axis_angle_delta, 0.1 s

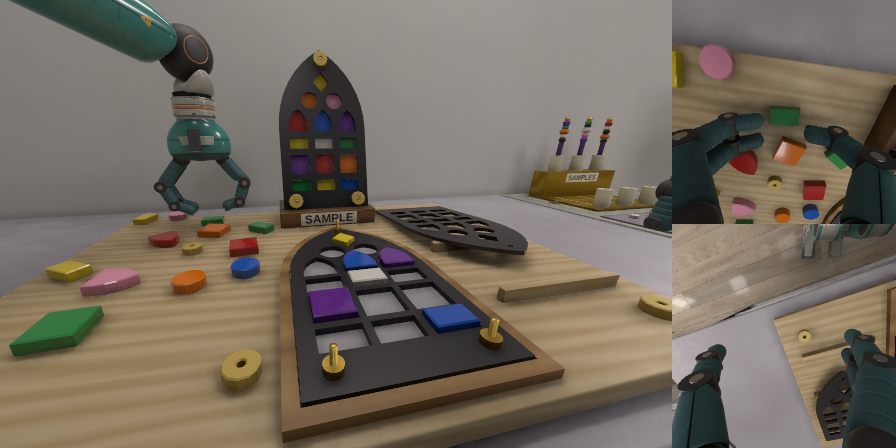R 375 -299 931, 0 0 -100, 0 100 0, 126, tips 0 -75 146, 12 74 147, -12 74 147. L 606 244 862, -1 -1 -100, 34 -94 1, 39, tips 0 29 130, 12 -28 131, -12 -28 131. Base. Camera 192 5 980, 95 5 -31, 6 -100 0

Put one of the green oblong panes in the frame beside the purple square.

right position: 0.0 0.0 0.0
left position: 0.4 0.3 -0.4; rotation: 0.47 -0.88 -0.09 0.4; thumb: 0.0 0.0 0.0; index: 0.0 0.0 0.0; middle: 0.0 0.0 0.0
base: 0.0 0.0 0.0
